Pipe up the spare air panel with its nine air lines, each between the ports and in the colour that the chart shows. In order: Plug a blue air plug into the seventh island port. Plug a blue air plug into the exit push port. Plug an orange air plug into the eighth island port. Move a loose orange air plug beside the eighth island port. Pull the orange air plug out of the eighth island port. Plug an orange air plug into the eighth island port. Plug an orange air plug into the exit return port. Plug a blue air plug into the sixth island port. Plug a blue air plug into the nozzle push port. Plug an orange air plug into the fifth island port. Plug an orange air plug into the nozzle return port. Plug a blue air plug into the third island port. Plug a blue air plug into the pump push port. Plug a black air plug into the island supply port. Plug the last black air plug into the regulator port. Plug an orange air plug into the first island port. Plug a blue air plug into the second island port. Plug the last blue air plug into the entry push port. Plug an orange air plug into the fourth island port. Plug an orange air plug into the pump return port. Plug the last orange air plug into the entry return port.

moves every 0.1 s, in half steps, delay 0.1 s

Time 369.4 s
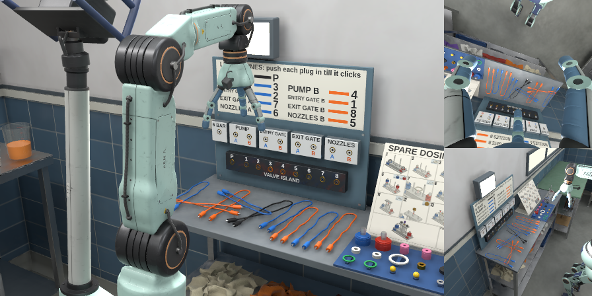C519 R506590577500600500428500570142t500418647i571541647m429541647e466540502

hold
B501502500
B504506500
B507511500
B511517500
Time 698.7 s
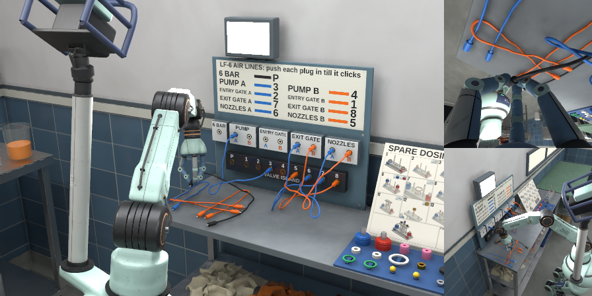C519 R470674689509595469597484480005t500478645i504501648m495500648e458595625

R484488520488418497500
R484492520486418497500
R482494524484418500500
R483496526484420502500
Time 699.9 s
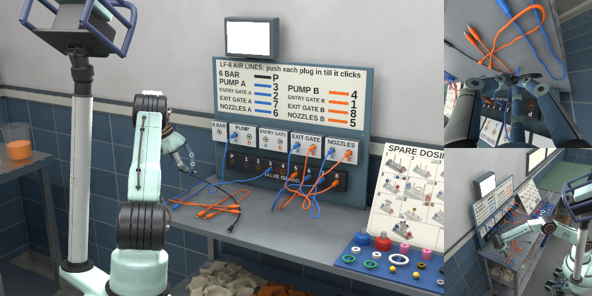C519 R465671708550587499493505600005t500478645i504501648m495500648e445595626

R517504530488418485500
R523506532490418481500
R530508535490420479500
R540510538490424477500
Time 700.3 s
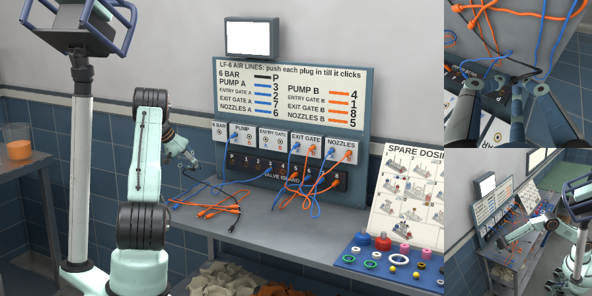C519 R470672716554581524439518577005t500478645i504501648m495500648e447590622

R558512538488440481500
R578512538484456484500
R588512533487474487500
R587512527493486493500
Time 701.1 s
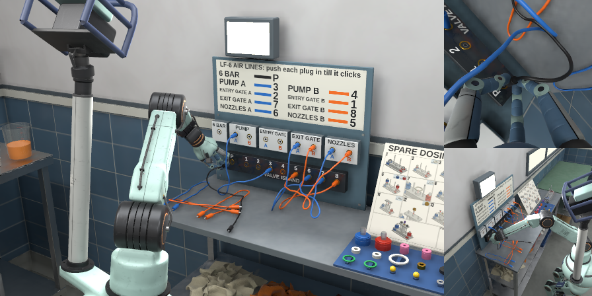C519 R494676727554577535419536546005t500478645i504501648m495500648e458596626

hold
hold
R507500505500496500500
R515500511498492500500
R515500513
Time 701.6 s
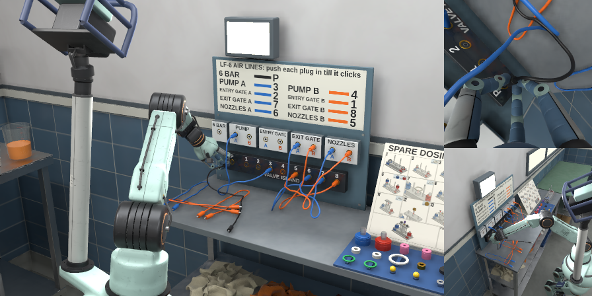C519 R495676728553577536418536544005t500478645i504501648m495500648e459596626

R509500513
R505502512
R505502510
R507500509
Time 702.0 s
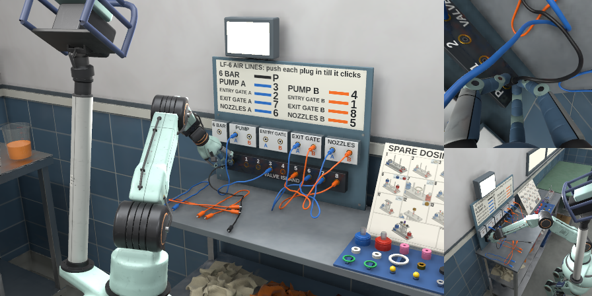C519 R497676731552577536417536543005t500478645i504501648m495500648e459599627

R507500507
R505500506
hold
hold
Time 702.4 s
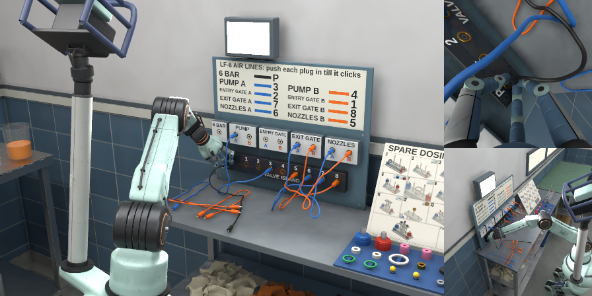C519 R498676732552577536417536543005t500478645i504501648m495501648e459600628

R505502506
R507502507
R507502507
R507502507
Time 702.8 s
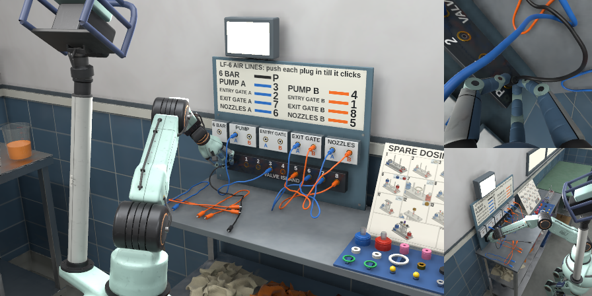C519 R498676732552577536417536543005t500478645i504501648m495501648e459600628

R507502507
hold
hold
hold
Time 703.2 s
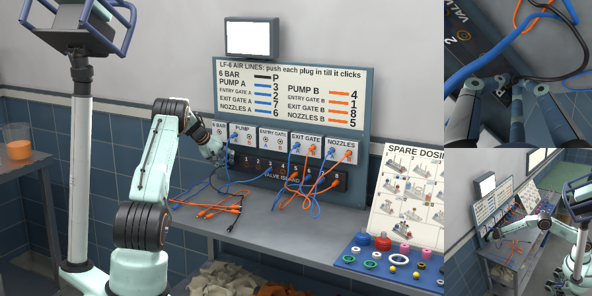C519 R499676732552577536417536543005t500478645i504501648m495501648e459601629

R507502505
R507502507
hold
hold
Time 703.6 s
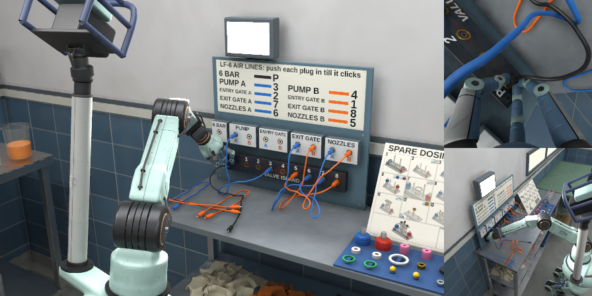C519 R499676733552577536417536543005t500478645i504501648m495501648e460601629

hold
R504500504
R502500502
R502500500
R500500498
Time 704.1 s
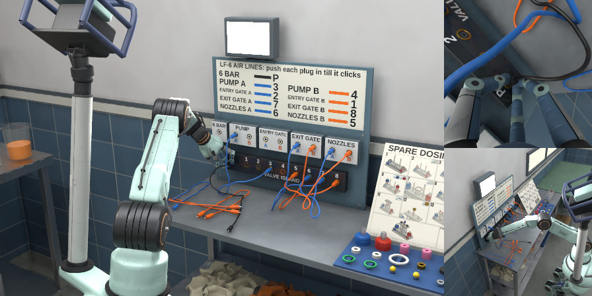C519 R499676733552577536417536543005t500478645i504501648m495501648e460601629

hold
hold
Rt500515492i469484471m532484471
Rt500484500i503503499m497504499
Rt500482499
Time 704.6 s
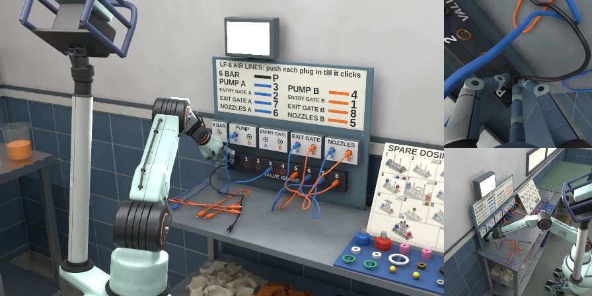C519 R499676733552577536417536543006t500476645i504500648m495500648e460600628

Rt500482498i501503498m499504498
Rt500494500i499501498m500502499
Rt500504502
Rt500508503
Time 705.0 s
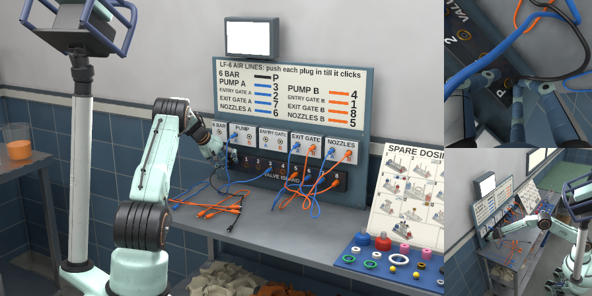C519 R499676732552577536417536543021t500460644i507504646m492504647e460600628

Rt500507502
hold
hold
hold
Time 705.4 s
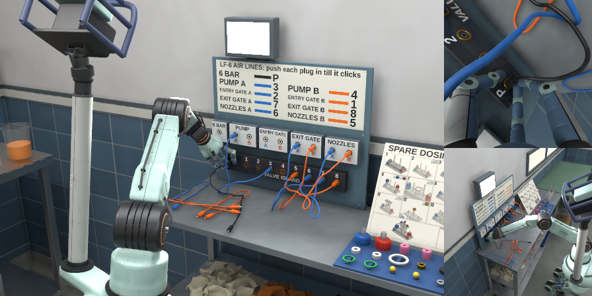C519 R499676732552577536417536543016t500468647i506503646m492504647e460600628

R490488497
R473476491
R444464482
R421460472
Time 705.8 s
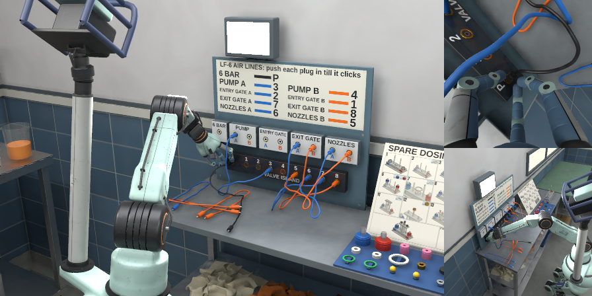C519 R495673731552577536417536543016t500468647i506503646m492504647e458598627

R416462450500510504500
R423468432501522510500
R432474423500538516500
R440480422500550520500
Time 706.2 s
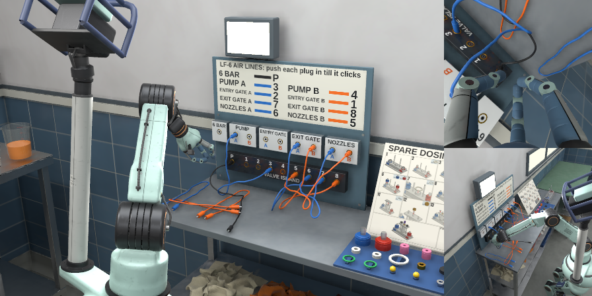C519 R477665719552579532421532552016t500468647i506503646m492504647e452587620

R446486425502562522500
R457490430502570524500
R481496436503574526500
R502500439505578526500
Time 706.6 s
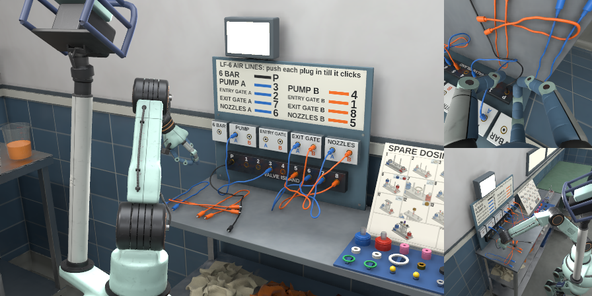C519 R467663701547588507454517587016t500468647i506503646m492504647e448582615

R520502442504580524500
R532504442506580523500
R538504440510580521500
R542504437512578519500
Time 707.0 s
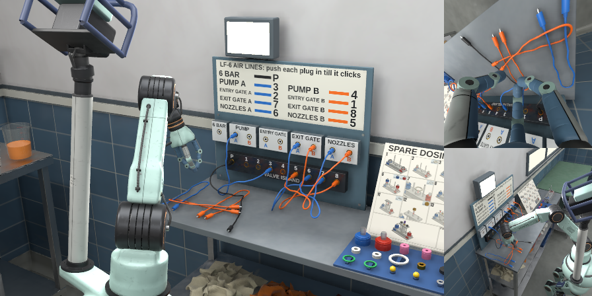C519 R471663689532594491502509600016t500468647i506503646m492504647e453581613

R544506437514576515500
R544506437513576511500
R542508435513576505500
R543510433510576501500
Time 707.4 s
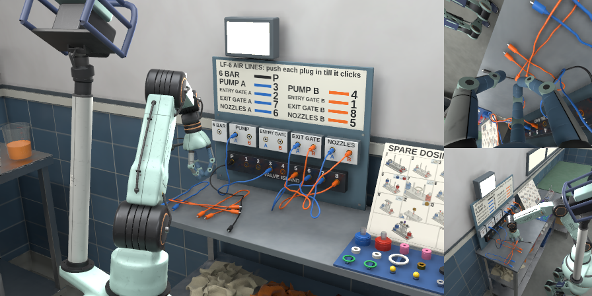C519 R479665675516598487556502583016t500468647i506503646m492504647e460575604

R541518433504574498500
R540526436497572494500
R540536438489570491500
R540546440483568490500
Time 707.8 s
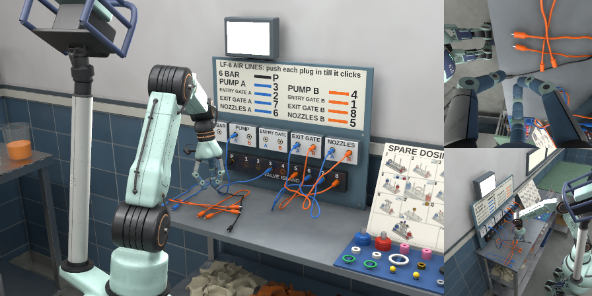C519 R489671659510597480594498535016t500468647i506503646m492504647e465571597

R540556444475566491500
R543560445469562493500
R543564451466556497500
R542566456466552501500
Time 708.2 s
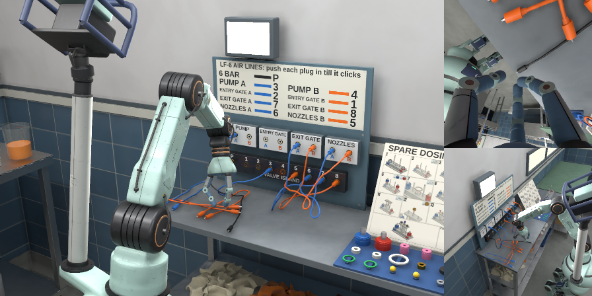C519 R498683647499590457599496489016t500468647i506503646m492504647e474580606

R535556464470540503500
R524538475478526504500
R511518487488514501500
R502506496
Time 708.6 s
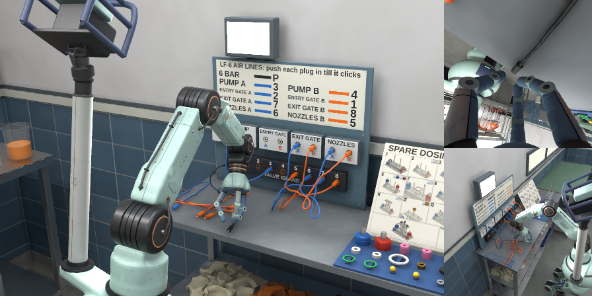C519 R503692641486581444595495468016t500468647i506503646m492504647e482590613

hold
hold
R501502508502498500500
R501506514
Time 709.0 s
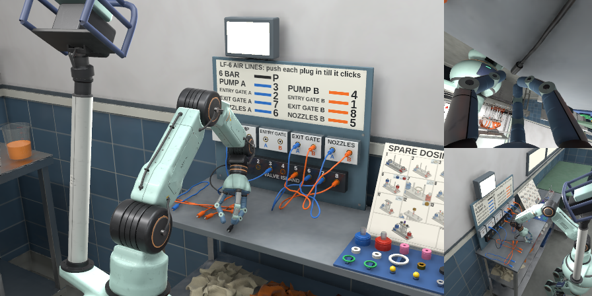C519 R503692641486581444595494468016t500468647i506503646m492504647e482591613

R501512512502500502500
R500518504
R500518500
R498518500
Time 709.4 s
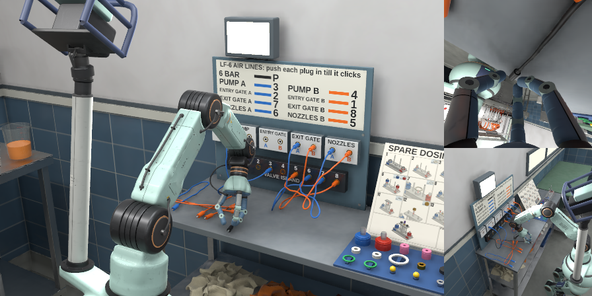C519 R503695643485582445595495468016t500468647i506503646m492504647e482593615

R498522500
R498522500
R500514500
Ri499499500
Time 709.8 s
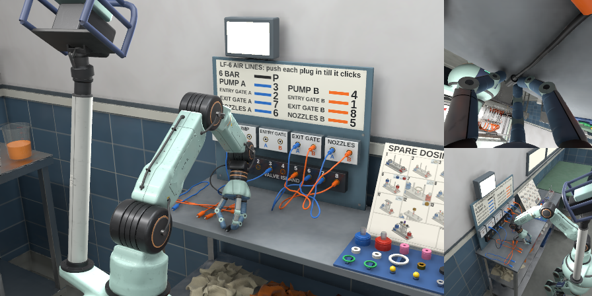C519 R502698643485582445595496469015t500469646i506503645m492504647e483594616

Rt500499501
Ri499499500
Rt500499502
Rt500503501i498499501m505498500
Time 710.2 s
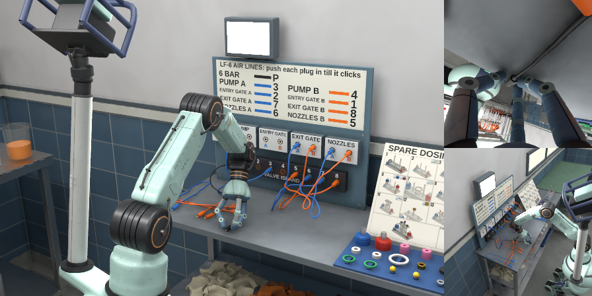C519 R502698643485582445595497469015t500469646i505503646m491504647e483595616

Rt500504500
Rt500505500m505498499
Rt500505500
hold
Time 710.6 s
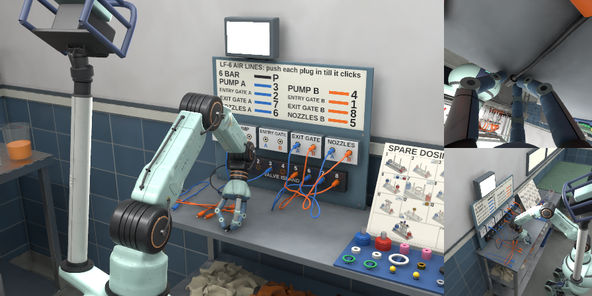C519 R502698643484582445595497469013t500470647i504503647m492503649e483595616

Rt500505500
Rt500506500
hold
Rt500506500
Rt500507500
Rt500507499
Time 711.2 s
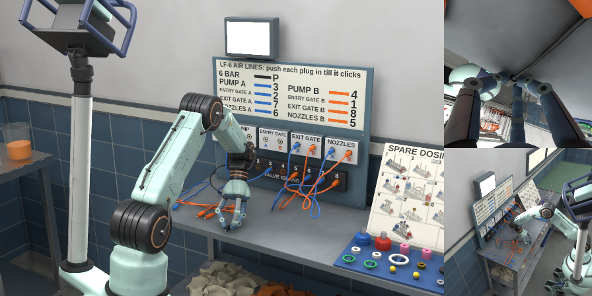C519 R502698643484582445595497468011t500473647i505503647m492503649e483595616

Rt500507499
Rt500509496i491495494m513494492
Rt500522490i475486480m528485478
R502512498t500533481i464480463m539479461
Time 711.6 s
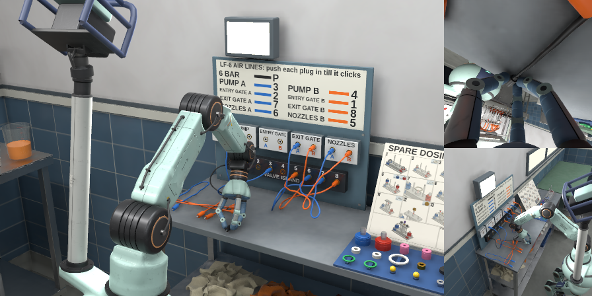C519 R502698643484582445595497468008t500476647i504502647m493502648e483595616

R500508498t500534479i462478457m541479455
R500508500
Ri463479458
hold
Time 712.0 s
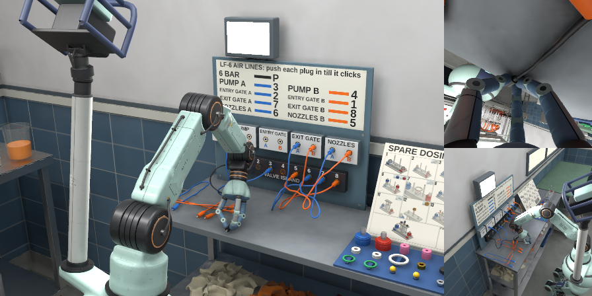C519 R502698643485582445595496468004t500479645i503502646m494501647e483595616

Rm541479456
hold
Rt500531481
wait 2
R506492499500498500500
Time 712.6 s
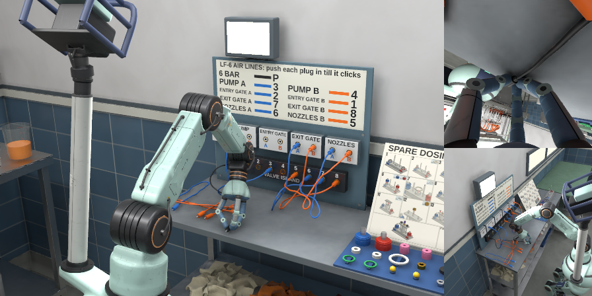C519 R502698643485582445595496469004t500479645i503502646m494501647e483595616

R516478496500492500500
R545474485500478500500t500529483i465479462m539480460
R570476479500464502500t500524487i470482471m534483469
R564456493504454502500t500522489i471483474m533484472
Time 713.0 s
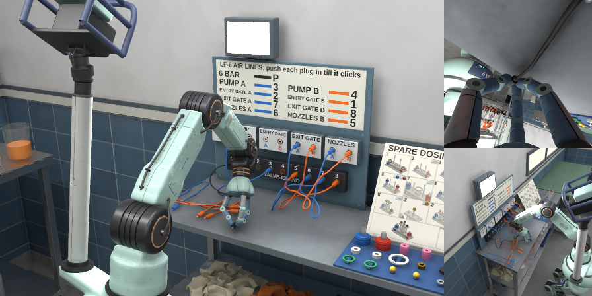C519 R511694640493582443599497484004t500479645i503502646m494501647e484592614

R540430516510448501500t500526486i468481468m536482466
R519408530514452501500t500529483i465479463m538480461
R507398533514458503500t500524487i470482471m534483469
R500400538513456505500t500523488i471483473m533484471
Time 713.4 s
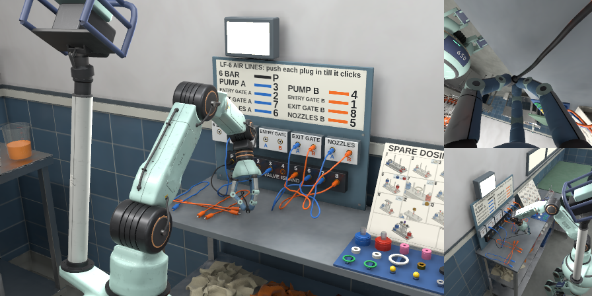C519 R517675646510587452598498518005t500479645i503502646m494501647e478582606

R491410545506448503500
R473426553502442502500
R454440561500438502500
R444450562498436502500
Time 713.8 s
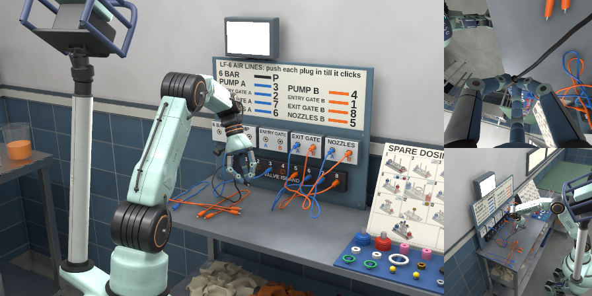C519 R512659657526589463582499557005t500479645i503502646m494501647e470576603

R438456563498434502500
R436462563500436502500t500526486i468481468m536482466
R436468565500434502500t500529483i465479463m538481461
R438474565500434500500t500532481i463478458m541479456
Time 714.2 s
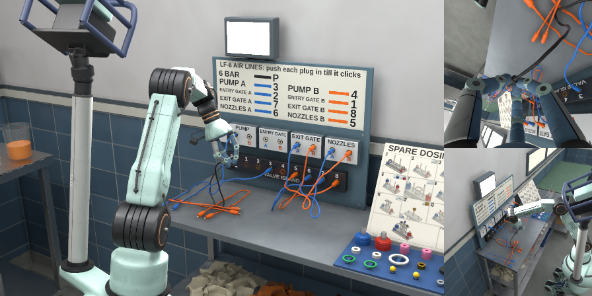C519 R499650671540589479545501589005t500479645i503502646m494501647e462573602

R439480569500434498500
R439484569500434496500
R439488571499434494500
R439488573501436492500
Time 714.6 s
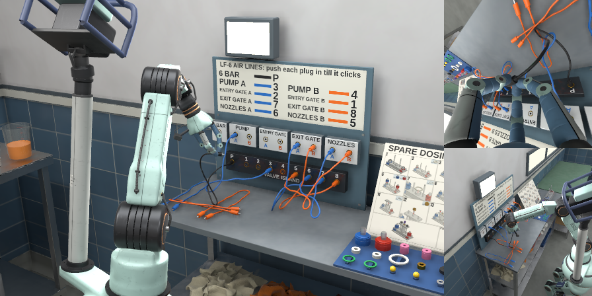C519 R488647685547588498502501600004t500479645i503502646m494501647e457573602

R443490572503436492500
R445490574503434492500
R453492575505436491500
R472496579506436495500
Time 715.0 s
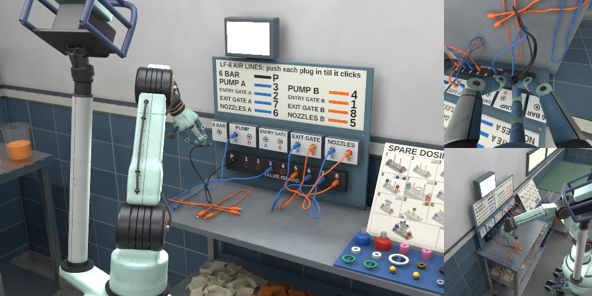C519 R475644704548584526450501587004t500479645i503502646m494501647e452573604

R494500583504438498500
R517504585504446500500
R533508585502452502500
R543510582500466502500
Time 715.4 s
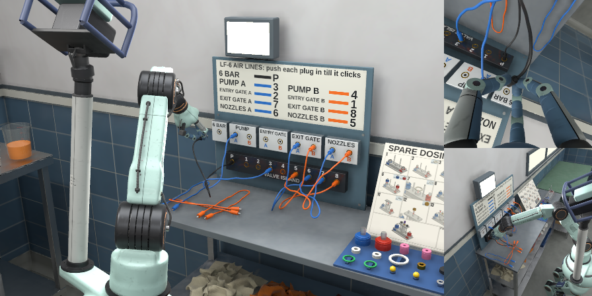C519 R475644721535583543422501562004t500479645i503502646m494501647e454576608

R546510576502480500500
R538510552502490500500
R525506528
R513502509t500529483i465479462m539480460
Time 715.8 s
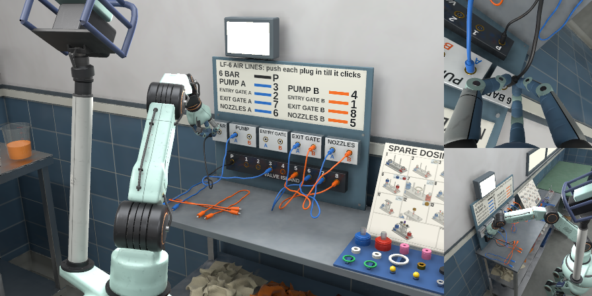C519 R484646735529583548414501551004t500479645i503502646m494501647e458588619

R504500502t500524487i470482471m534483469
Rt500522489i471483474m533484472
hold
hold
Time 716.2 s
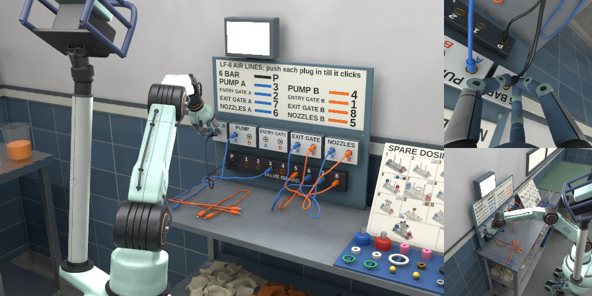C519 R484646735529583548414501551005t500479645i503503646m494501647e459588619

R502500504496498502500t500523488i471483473
R505500506492498505500
R507500507493496507500
R507500507493496507500
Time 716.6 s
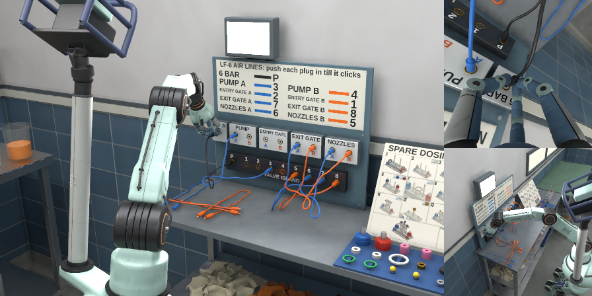C519 R485646736526585545413500550005t500479645i503502646m494501647e459590621

R507500509
R507502509
R507500509
R507500509
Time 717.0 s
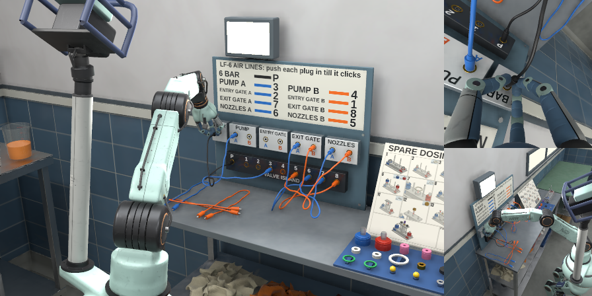C519 R486646738523587544412500548005t500479645i503502646m494501647e460595625

R507502511
R507502511t500526485i468481468m535482466
Rt500529483i465479463m538480461
Rt500532480i462478457m540479456
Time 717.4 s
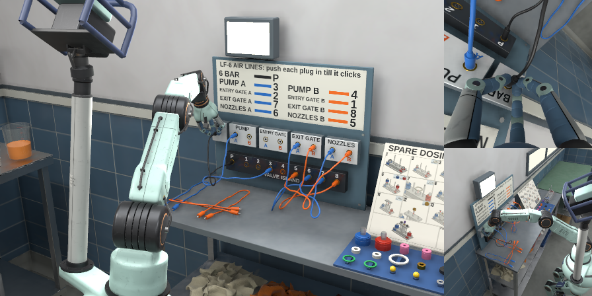C519 R487646739523587543412500548004t500479645i504502646m494501647e461598627

hold
hold
R507502509
R507504511t500531481
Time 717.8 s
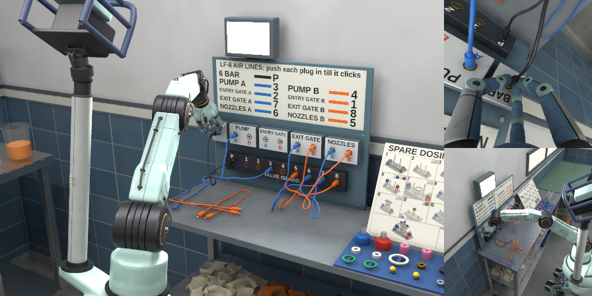C519 R487646739524587543413500548004t500479645i503502646m494501647e461598627

R507504511
R507504509
hold
R507504507
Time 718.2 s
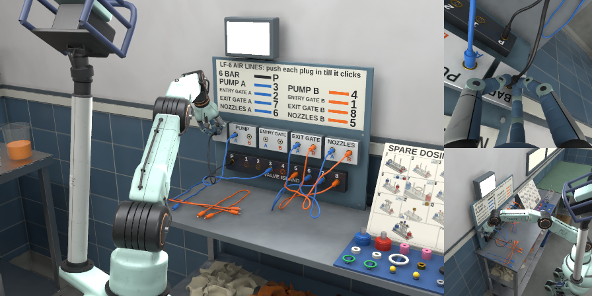C519 R487646740524587543413500548004t500479645i503503646m494501647e461600628

hold
R505504508
hold
R502504504
R500502500
R500502498
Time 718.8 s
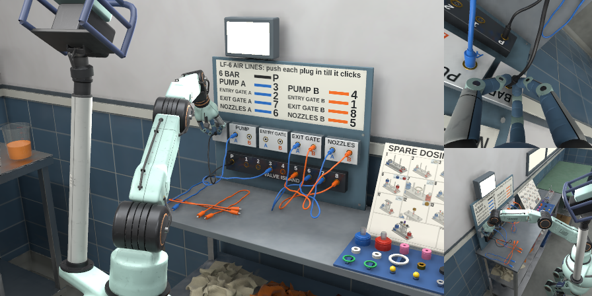C519 R487646740524587543413500548004t500479645i503503646m494501647e461599627

R498502496i463478458
hold
hold
R498500496498500500500t500514492i475485477m528486476
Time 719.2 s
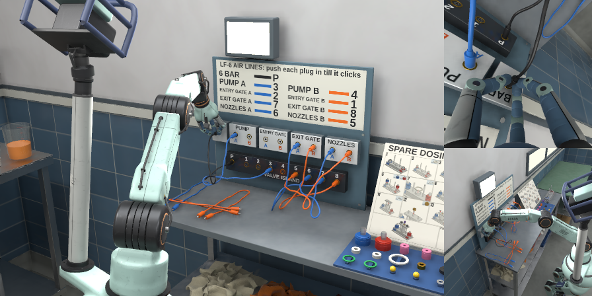C519 R487646740524587544412499548004t500479645i503503646m494501647e461598626

Rt500481499i502501499m499503499
Rt500483498
R500500498t500483498m500504500
Rt500495501m501502500
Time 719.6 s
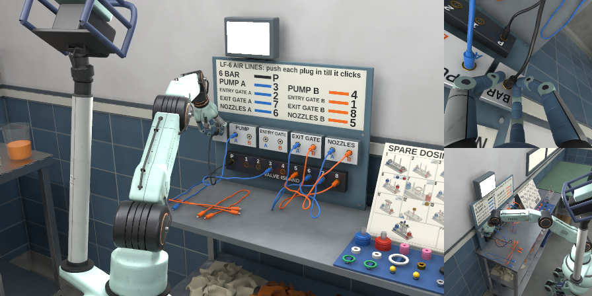C519 R487646739524587543412500548019t500463643i506504646m492503647e460598627

Rt500503503
Rt500507503
Ri499499500
hold
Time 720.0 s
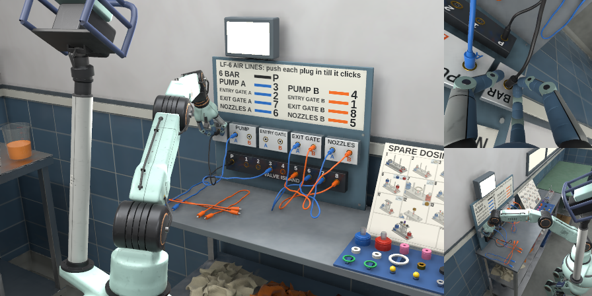C519 R487646739524587543412500548017t500466646i506504646m492504647e461598627

hold
hold
R495486492
R490472481
R478456460
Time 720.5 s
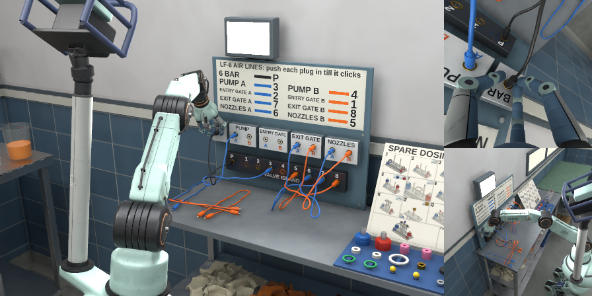C519 R486644738524587543412500548016t500468646i506503646m492504647e460595625

R464452441500502500500
R456470424500512500500
R455494418498526502500
R459510418496540502500
